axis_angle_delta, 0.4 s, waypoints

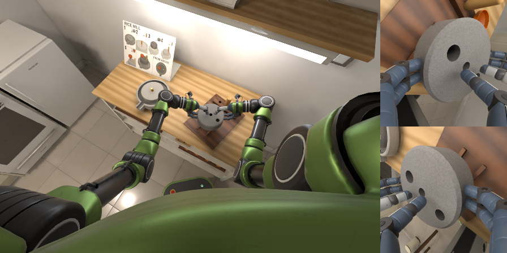R 472 -267 170, 22 53 -82, -18 -80 -57, 55, tips 0 -34 145, 12 37 147, -12 38 147. L 501 -162 166, -9 -57 -81, -26 -78 58, 56, tips 0 34 146, 12 -38 147, -12 -40 148. Base. Camera 95 -15 947, 40 -8 -91, -20 -98 0

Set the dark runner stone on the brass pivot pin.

right position: 0.2 1.4 0.7; rotation: 0.90 -0.35 0.25 3.0; gripper: 4.0; thumb: 0.0 0.0 0.0; index: 0.0 -4.3 -1.5; middle: 0.0 -4.4 -1.5
left position: -0.5 -1.3 1.2; rotation: -0.95 0.13 -0.30 3.0; gripper: 4.0; thumb: 0.0 0.0 0.0; index: 0.0 4.1 -1.3; middle: 0.0 4.5 -1.6
base: 0.0 0.0 0.0
